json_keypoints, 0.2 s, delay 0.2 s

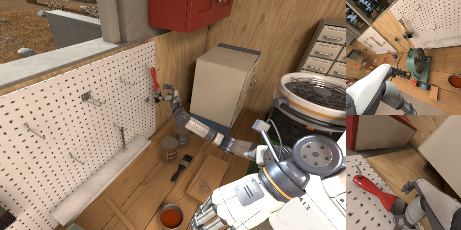R 376 -735 1292, 68 -73 -4, -70 -67 25, 67, tips 15 6 124, 24 87 125, 7 88 126, -10 41 61, -22 39 57. L 384 -15 1407, 0 0 -100, -100 0 0, 96, tips 15 12 123, 21 -106 124, 4 -106 125, -13 -107 122, -28 -104 102. Camera 546 123 1809, -22 -76 -61, -97 23 5
{"right": {"points": [294.1, -647.7, 1297.0, 406.6, -706.1, 1281.3, 345.4, -764.5, 1302.7], "thumb": [14.7, 5.5, 124.4], "index": [23.9, 87.5, 125.4], "middle": [6.8, 88.2, 125.8], "ring": [-10.3, 41.3, 61.3], "little": [-22.0, 39.4, 56.7]}, "left": {"points": [383.9, -14.9, 1526.9, 325.9, -15.1, 1406.9, 441.9, -15.0, 1406.9], "thumb": [15.0, 12.0, 123.1], "index": [21.1, -105.6, 124.2], "middle": [4.0, -106.2, 125.3], "ring": [-12.6, -106.9, 121.5], "little": [-28.2, -104.4, 102.2]}}

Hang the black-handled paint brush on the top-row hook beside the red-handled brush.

{"right": {"points": [242.4, -599.0, 1300.7, 355.5, -654.5, 1280.5, 297.3, -714.1, 1304.0], "thumb": [14.8, 6.0, 124.5], "index": [23.9, 87.2, 125.4], "middle": [6.8, 87.3, 125.7], "ring": [-10.3, 41.1, 64.3], "little": [-21.0, 39.4, 59.0]}, "left": {"points": [383.7, -14.9, 1527.0, 325.7, -15.1, 1407.0, 441.7, -15.0, 1407.0]}}
